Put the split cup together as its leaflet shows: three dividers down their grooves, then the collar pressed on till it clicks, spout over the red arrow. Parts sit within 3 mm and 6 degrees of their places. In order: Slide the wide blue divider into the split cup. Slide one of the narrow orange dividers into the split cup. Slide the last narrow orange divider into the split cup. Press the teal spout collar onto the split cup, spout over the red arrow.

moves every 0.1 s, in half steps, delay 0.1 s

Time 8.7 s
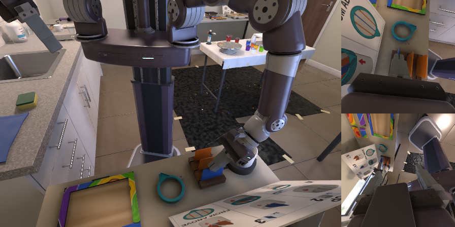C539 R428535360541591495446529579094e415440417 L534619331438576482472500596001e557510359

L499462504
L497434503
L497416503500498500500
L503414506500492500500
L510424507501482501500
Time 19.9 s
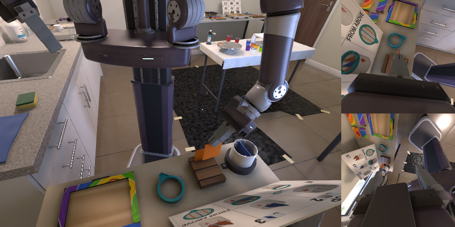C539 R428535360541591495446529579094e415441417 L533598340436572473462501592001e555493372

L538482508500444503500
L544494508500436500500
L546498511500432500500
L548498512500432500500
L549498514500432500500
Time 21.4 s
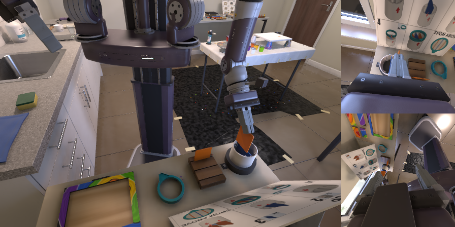C539 R428535360541591495446529579094e415441417 L564595347520571432404499471001e547486392

hold
hold
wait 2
L510500504
L522502509
L535506513
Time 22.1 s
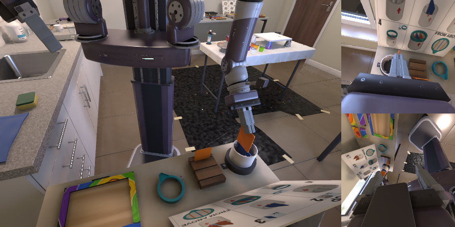C539 R428535360541591495446529579094e415441417 L565595348520571433404500471001e547486392

L542508515
L535512513
L522514509
L508514503
L501510501
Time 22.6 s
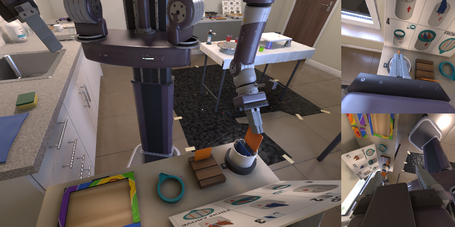C539 R428535360541591495446529579094e415441417 L574599350520571432404500471001e553489395

hold
hold
hold
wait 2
L499512501
L499528501
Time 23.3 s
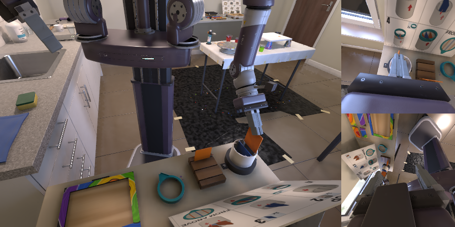C539 R428535360541591495446529579094e415441417 L574600350520571432404500471001e554491395

L499544501
L499552501
L499554504501502499500
L499548504
L497536503
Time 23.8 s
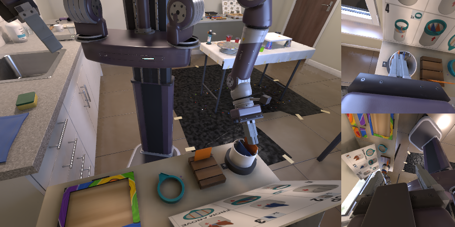C539 R428535360541591495446529579094e415441417 L574613350520571432404500472001e557502393

L497526503
L499516504
L499508504
hold
hold
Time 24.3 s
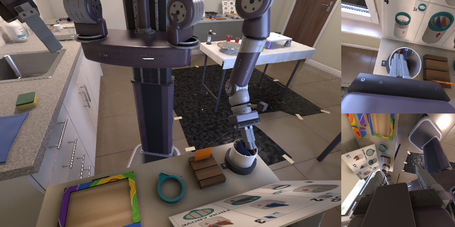C539 R428535360541591495446529579094e415441417 L574618350520571432404500472001e559509392

hold
L497500503500500500515
L497500503500500500507
hold
hold
hold
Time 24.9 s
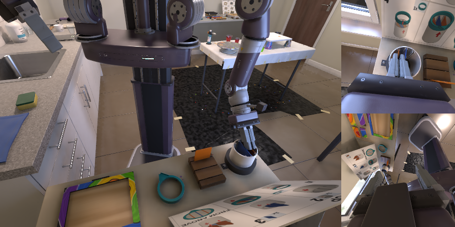C539 R428535360541591495446529579094e415441417 L573619350520571432404500472006e559509392

hold
hold
L500478503
L499460501500502500505
L486452500500512500500
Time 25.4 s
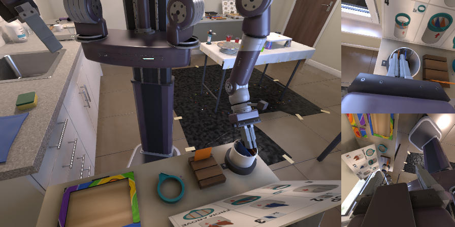C539 R428535360541591495446529579094e415441417 L574616350520571432404500472010e558508392

L469454497500526500508
L453468495500544500500
L441486493500558500508
L434494495500564500500
L429494496501568501508
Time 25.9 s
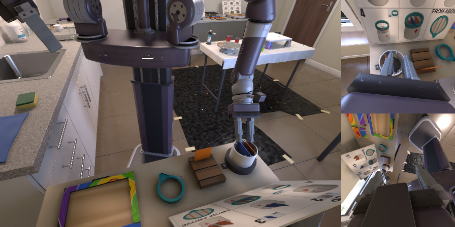C539 R428535360541591495446529579094e415441417 L563608349496571430400501506027e559499394

L431494497501568501500
L431494500501566501508
L432494502500566500500
L432494502499566501507
L433494503500566503500
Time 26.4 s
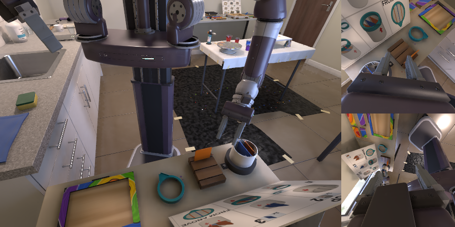C539 R428535360541591495446529579094e415441417 L546607348458572445421501561050e561497388

L435494504501566501510
L438494505500562500500
L443494505500556500500
L459496503501542501500
L476496504501526501500
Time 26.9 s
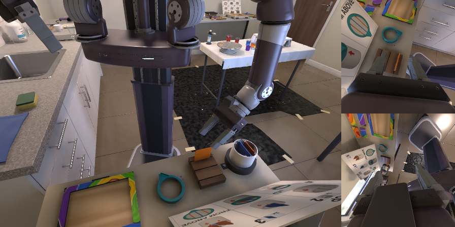C539 R428535360541591495446529579094e415441417 L530606349435572475464500593060e557497377

L487496504500514500500
hold
hold
hold
hold
L499512501500500500460
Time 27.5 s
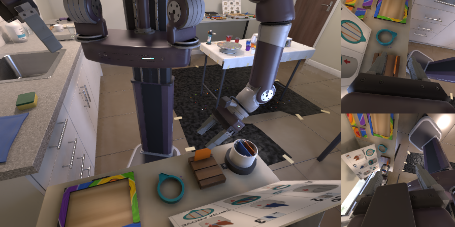C539 R428535360541591495446529579094e415441417 L528605349433572481472500596060e555497373

L499526501500500500460
L497540503500500500460
L497548503500500500485
L499544501
L500534503
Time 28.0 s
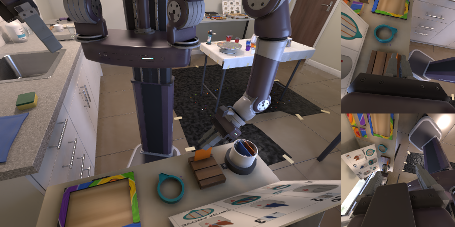C539 R428535360541591495446529579094e415441417 L528615350433572481472499596012e557505372

L500522503
L500514503
L499504501
hold
hold
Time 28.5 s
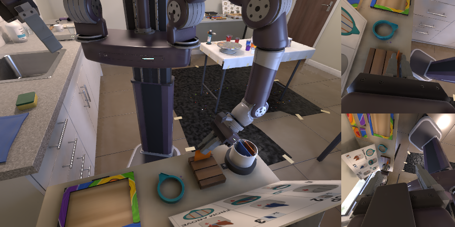C539 R428535360541591495446529579094e415441417 L528619349433572481472499596012e558511371

hold
L500498503499500499487
hold
hold
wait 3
L499484501
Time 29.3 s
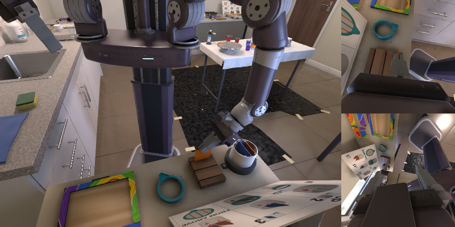C539 R428535360541591495446529579094e415441417 L528619350433572481472500596001e558510371

L499464501
L499436501
L499416501499498501500
L504412501500490503500
L511424500500482503500
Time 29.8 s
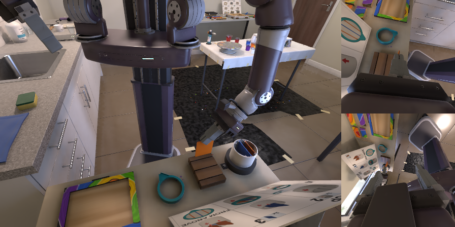C539 R428535360541591495446529579094e415441417 L528606349434572479470501595001e556499373

L524446496499468501500
L534466495500454500500
L543482495501442501500
L548494495500434503500
L551498495499432501500
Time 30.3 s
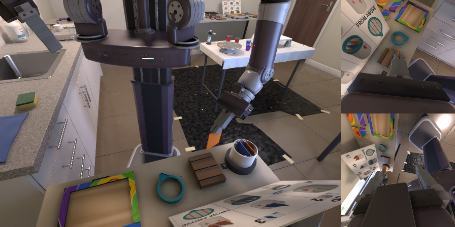C539 R428535360541591495446529579094e415441417 L537595348446572456436500577001e556487383

L552498497499432499500
L552498500499432499500
L554498501499432499500
L554498501500432500500
L554500501500432500500
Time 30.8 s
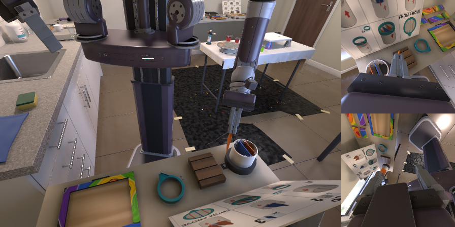C539 R428535360541591495446529579094e415441417 L551595347482571432403500526001e554486392

L552500502499434499500
L548498504499440499500
L537496503500454500500
L521498502500470500500
L510498502500484497500
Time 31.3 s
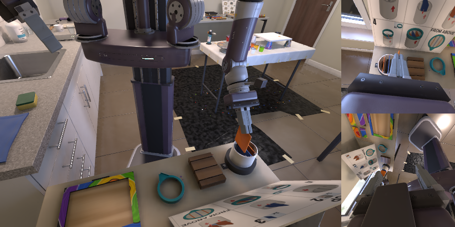C539 R428535360541591495446529579094e415441417 L563595347517571432403499476001e547486393

hold
hold
hold
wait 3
L500508500
L500518500
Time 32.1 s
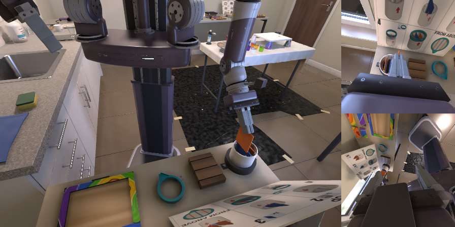C539 R428535360541591495446529579094e415441417 L564596347521571433404500471001e545486392

L499518501
L499514501
L499510501
L499506501
hold
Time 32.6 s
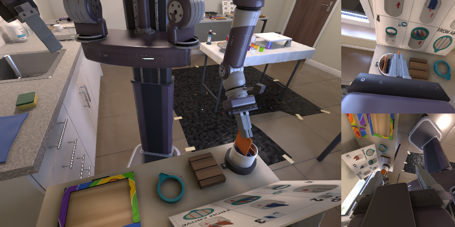C539 R428535360541591495446529579094e415441417 L564600347520571433404500471001e547490391

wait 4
L499512501
L499528501
L499544501
Re500498500 L500554503e523552481
Re500496500 L499554504e523554481
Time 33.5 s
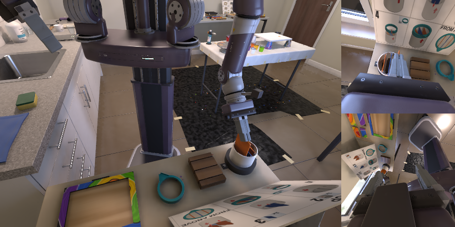C539 R428535360541591495446529579094e415441417 L564606347521571432404500471001e548496389

L499550504
L497538503
L497526503
L499514504
L499508504
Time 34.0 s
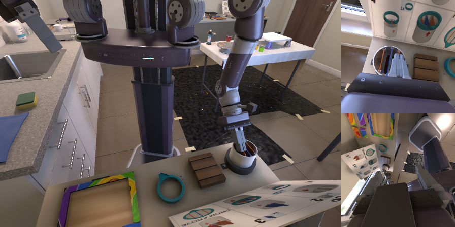C539 R428535360541591495446529579094e415440417 L564618347520571432404500471001e552508386

hold
hold
hold
L499498501500500500515
L499498501500500500507
hold
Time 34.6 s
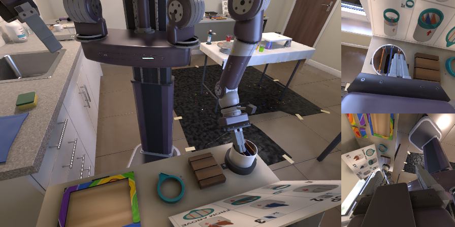C539 R428535360541591495446529579094e415440417 L564619347520571432404500471001e552509386

hold
hold
hold
hold
L499480501
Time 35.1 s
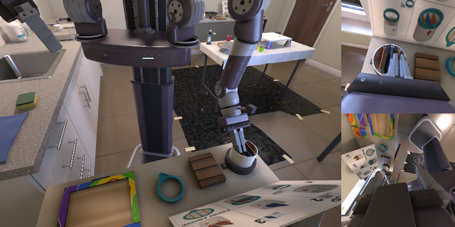C539 R428535360541591495446529579094e415440417 L564619347520571433404500471006e552509386

L496460501501502501509
L479452495507516502500
L456458486514534500514
L430474479523556500500
L413490473530572499515
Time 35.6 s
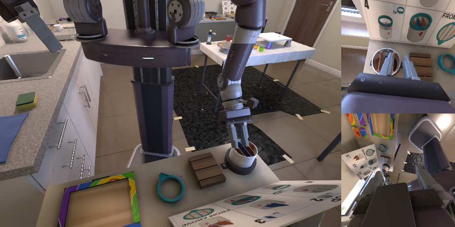C539 R428535360541591495446529579094e415440417 L559611346512574434402501483030e550499386

L406498474533580496500
L407500476531580492515
L410504479530580488500
L411506480529582484515
L413514479526580481500
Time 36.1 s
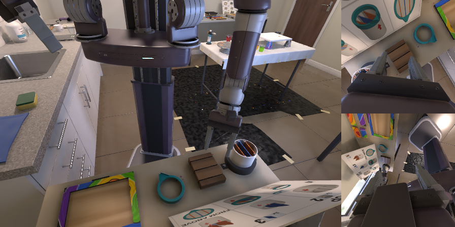C539 R428535360541591495446529579094e415440417 L536610339481590461413503549060e541490372

L414524477523580478514
L417534477517580475500
L421538476513578473505
L431536478507570479500
L440528478502558484500
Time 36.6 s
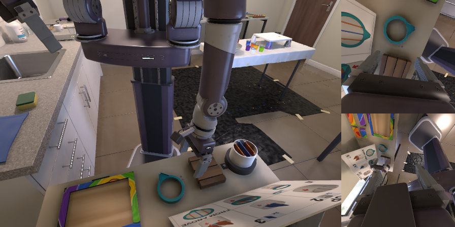C539 R428535360541591495446529579094e415440417 L515617333486599494469501595093e521492350

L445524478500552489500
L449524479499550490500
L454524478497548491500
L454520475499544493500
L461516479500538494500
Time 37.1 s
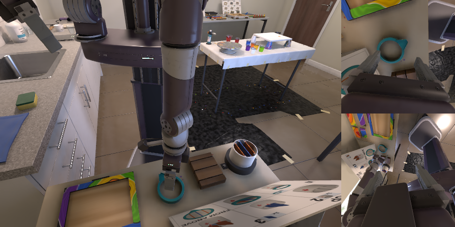C539 R428535360541591495446529579094e416440417 L501625329496600499518501598093e504500341

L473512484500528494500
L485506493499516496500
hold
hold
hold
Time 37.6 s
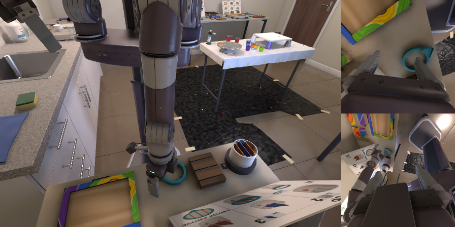C539 R428535360541591495446529579094e415440417 L494629325500600500539500592093e497504342

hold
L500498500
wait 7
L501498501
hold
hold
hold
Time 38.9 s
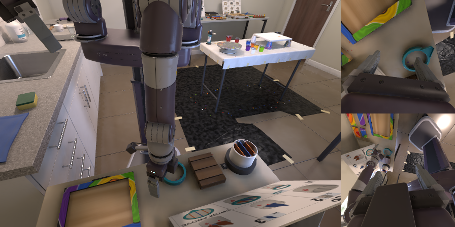C539 R428535360541591495446529579094e415440417 L494629325500600500539500592093e498504342

hold
L501500501
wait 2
L500498503
L500498506
L504498518500506500500
L512498536500516500500
L519500557500526500500
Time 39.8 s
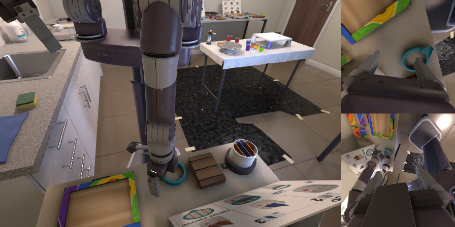C539 R428535360541591495446529579094e415440417 L495629326500600500540500592093e498503342

L523500570500530500500
L519500565500528500500
L513502548500520500500
L508500526501510499500
hold
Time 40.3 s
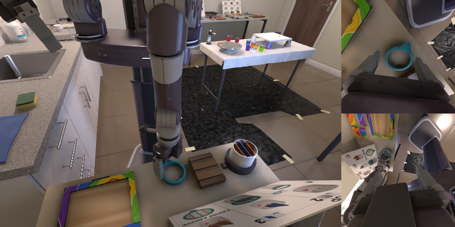C539 R428535360541591495446529579094e415440417 L499629341500600499560501580093e499502342

hold
L499500501500500500500
hold
hold
L501498501
hold
